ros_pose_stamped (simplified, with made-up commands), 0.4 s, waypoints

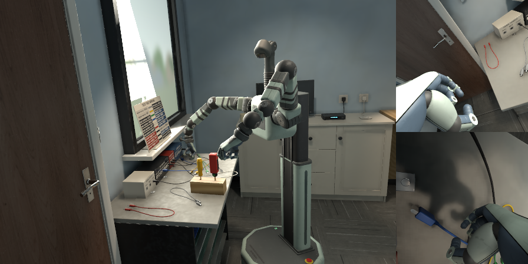R 457 -495 26, 64 42 -65, -74 10 -66, 11, tips 14 22 91, 14 56 91, 5 37 62, -8 34 55. L 480 384 306, -3 -17 -98, -99 16 0, 10, tips 15 -24 90, 14 -55 91, 5 -37 62, -8 -34 56. Base. Camera 898 1466 739, -26 -93 -25, -95 28 -8
right_pose: {position: {x: 0.4572, y: -0.4952, z: 0.0259}, orientation: {x: -0.664, y: 0.618, z: -0.099, w: 0.409}}
right_gripper: {position: 0.0115}
right_thumb: {thumb_x: 0.0143, thumb_y: 0.0224, thumb_z: 0.0906}
right_index: {index_x: 0.0143, index_y: 0.0563, index_z: 0.0913}
right_middle: {middle_x: 0.0052, middle_y: 0.0367, middle_z: 0.0623}
right_ring: {ring_x: -0.0080, ring_y: 0.0336, ring_z: 0.0554}
left_pose: {position: {x: 0.4803, y: 0.3837, z: 0.3064}, orientation: {x: 0.645, y: -0.759, z: 0.057, w: 0.066}}
left_gripper: {position: 0.0095}
left_thumb: {thumb_x: 0.0149, thumb_y: -0.0237, thumb_z: 0.0903}
left_index: {index_x: 0.0145, index_y: -0.0550, index_z: 0.0915}
left_middle: {middle_x: 0.0050, middle_y: -0.0366, middle_z: 0.0621}
left_ring: {ring_x: -0.0082, ring_y: -0.0338, ring_z: 0.0558}
base: {forward: 0.0000, left: 0.0000, turn_left: 0.000}

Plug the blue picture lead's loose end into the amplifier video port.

right_pose: {position: {x: 0.4563, y: -0.4941, z: 0.0420}, orientation: {x: -0.757, y: 0.590, z: -0.147, w: 0.239}}
right_gripper: {position: 0.0118}
right_thumb: {thumb_x: 0.0143, thumb_y: 0.0222, thumb_z: 0.0905}
right_index: {index_x: 0.0145, index_y: 0.0566, index_z: 0.0914}
right_middle: {middle_x: 0.0054, middle_y: 0.0367, middle_z: 0.0624}
right_ring: {ring_x: -0.0081, ring_y: 0.0338, ring_z: 0.0550}
left_pose: {position: {x: 0.4806, y: 0.3837, z: 0.3063}, orientation: {x: 0.645, y: -0.759, z: 0.057, w: 0.067}}
left_gripper: {position: 0.0100}
left_thumb: {thumb_x: 0.0148, thumb_y: -0.0239, thumb_z: 0.0902}
left_index: {index_x: 0.0144, index_y: -0.0547, index_z: 0.0912}
left_middle: {middle_x: 0.0047, middle_y: -0.0371, middle_z: 0.0626}
left_ring: {ring_x: -0.0082, ring_y: -0.0344, ring_z: 0.0555}
base: {forward: 0.0001, left: 0.0001, turn_left: 0.000}
